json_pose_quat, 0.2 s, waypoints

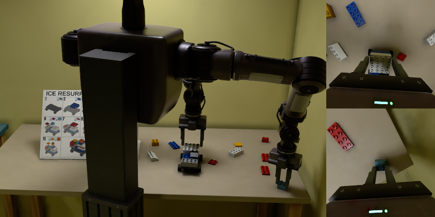R 345 -465 31, 0 0 -100, -16 -99 0, 24. L 425 -77 82, 0 0 -100, 25 -97 0, 67. Base. Camera -1073 -579 852, 86 36 -36, 39 -92 0
{"right": {"position": [0.345, -0.465, 0.031], "rotation": [0.001, 0.997, -0.082, -0.001], "gripper": 0.024}, "left": {"position": [0.425, -0.077, 0.082], "rotation": [0.001, -0.992, -0.124, -0.001], "gripper": 0.067}, "base": [0.000, 0.000, 0.000]}

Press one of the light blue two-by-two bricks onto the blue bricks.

{"right": {"position": [0.345, -0.461, 0.041], "gripper": 0.000}, "left": {"position": [0.426, -0.076, 0.096]}}
